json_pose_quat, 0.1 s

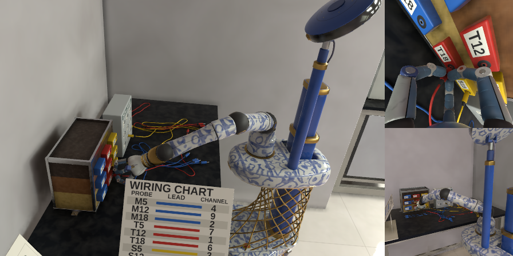R 794 228 59, 82 -16 -55, 11 -90 42, 8, tips 0 -15 133, 5 3 128, -13 9 132. Base. Camera 710 1411 990, -17 -85 -50, -99 15 7
{"arm": {"position": [0.794, 0.228, 0.059], "rotation": [0.167, 0.869, 0.146, 0.442], "gripper": 0.008, "thumb": [0.000, -0.015, 0.133], "index": [0.005, 0.003, 0.128], "middle": [-0.013, 0.009, 0.132]}, "base": [0.000, 0.000, 0.000]}

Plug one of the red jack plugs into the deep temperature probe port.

{"arm": {"position": [0.793, 0.228, 0.056], "rotation": [0.176, 0.850, 0.146, 0.475], "gripper": 0.013, "thumb": [0.000, -0.017, 0.132], "index": [0.008, 0.005, 0.128], "middle": [-0.014, 0.009, 0.132]}}
